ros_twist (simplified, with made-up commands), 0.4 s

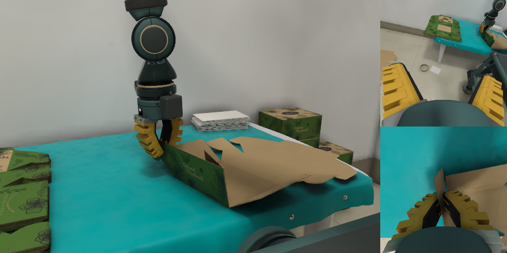R 111 -553 402, -4 0 -100, -97 -23 4, 0. L 463 58 573, -2 -92 -39, -100 0 5, 87. Camera 277 -23 604, -38 -88 -28, -92 39 -1

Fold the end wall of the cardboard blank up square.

right_twist: {linear: {x: -0.010, y: -0.005, z: 0.000}, angular: {x: 0.02, y: -0.13, z: 0.00}}
right_gripper: {position: 0.000}
left_twist: {linear: {x: 0.000, y: -0.001, z: 0.000}, angular: {x: 0.00, y: 0.00, z: 0.00}}
left_gripper: {position: 0.087}
